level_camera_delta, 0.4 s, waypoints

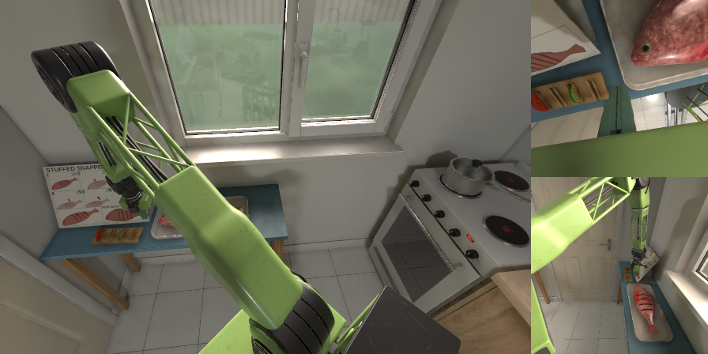R -542 851 632, 1 100 0, 100 -1 7, 0. Camera 942, 0 68 73, 100 0 0

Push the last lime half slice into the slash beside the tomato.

R408514471500501501500
